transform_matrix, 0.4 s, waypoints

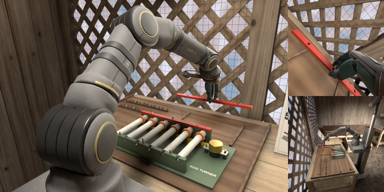R 676 12 987, 7 0 -100, 100 5 7, 12, tips 13 27 105, 18 52 105, 3 52 105. Base. Camera -120 -283 1300, 74 59 -34, 61 -79 -4
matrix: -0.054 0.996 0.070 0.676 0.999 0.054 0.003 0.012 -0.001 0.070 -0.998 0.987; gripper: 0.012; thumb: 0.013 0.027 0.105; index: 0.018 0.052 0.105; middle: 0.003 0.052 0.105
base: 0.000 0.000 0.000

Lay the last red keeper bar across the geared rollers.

matrix: -0.054 0.996 0.070 0.677 0.999 0.054 0.003 0.010 -0.001 0.070 -0.998 0.987; gripper: 0.000; thumb: 0.014 0.035 0.103; index: 0.017 0.048 0.104; middle: 0.003 0.050 0.104
base: -0.006 0.016 0.000
